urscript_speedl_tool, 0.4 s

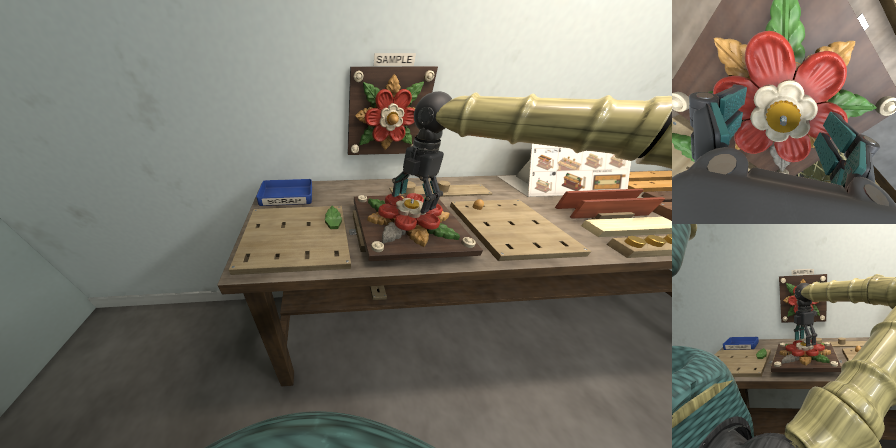R 225 337 565, 0 100 0, 55 0 -84, 96. Camera 405, 0 60 80, 100 0 0

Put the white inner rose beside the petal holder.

speedl(in_tool([-0.004, 0.000, 0.034, 0.00, 0.00, -0.02]), a=5)
rq_move(36)
